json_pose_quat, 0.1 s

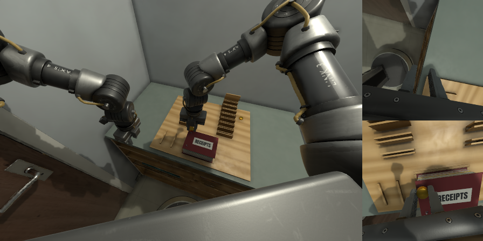R 460 -129 113, 0 -1 -100, -42 -91 0, 23. L 451 160 110, 7 12 -99, 87 -50 0, 26. Base. Camera 125 -14 611, 62 -11 -78, -18 -98 0
{"right": {"position": [0.460, -0.129, 0.113], "rotation": [0.003, 0.977, -0.215, 0.002], "gripper": 0.023}, "left": {"position": [0.451, 0.160, 0.110], "rotation": [0.033, -0.863, -0.501, -0.061], "gripper": 0.026}, "base": [0.000, 0.000, 0.000]}

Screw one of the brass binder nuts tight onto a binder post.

{"right": {"position": [0.459, -0.128, 0.105], "gripper": 0.000}, "left": {"position": [0.451, 0.160, 0.111]}}
